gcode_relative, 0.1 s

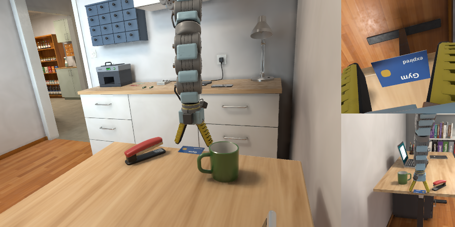R 581 256 13, 1 0 -100, -1 100 0, 92. Camera 1295 526 357, -86 -42 -28, -42 90 -9

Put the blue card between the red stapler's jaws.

G91 G1 X-0.4 Y0.7 Z-6.3
